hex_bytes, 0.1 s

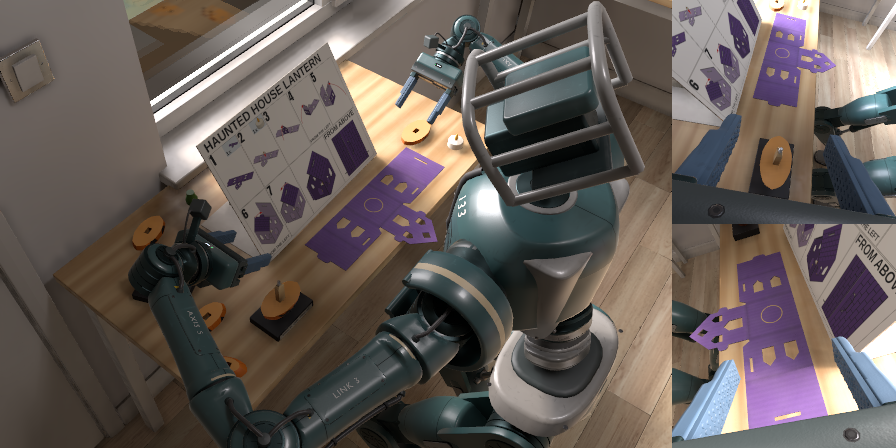R 187 988 1174, -53 59 -62, -76 1 65, 78. L -147 885 693, 50 58 65, 79 1 -62, 70. Base. Camera 1139, 0 76 65, 100 -1 0

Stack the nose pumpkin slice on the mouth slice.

68B86D7A68048177F14A785E8037C18008008005D3800800800
